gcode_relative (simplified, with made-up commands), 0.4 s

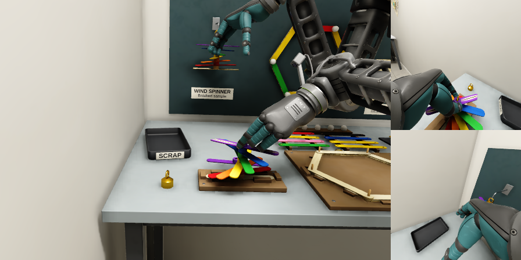R 466 -158 268, 29 26 -92, 67 -74 0, 96, tips 15 -12 123, 21 106 124, 4 106 125, -13 107 122. L 450 79 97, 54 -38 -75, -57 -82 0, 4, tips 15 -34 124, 15 -61 125, 6 -44 71, -10 -40 62. Camera 571 639 300, -3 -95 -31, -100 2 3

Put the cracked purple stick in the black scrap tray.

T2 G91 G1 X-0.1 Y0.2 Z14.2 A0.0 B0.0 C0.0 S0.0
T2 M100 (thumb) -0.8 1.1 0.5
T2 M100 (middle) 0.1 -0.2 -3.3
T2 M100 (ring) 0.0 -1.0 -3.1
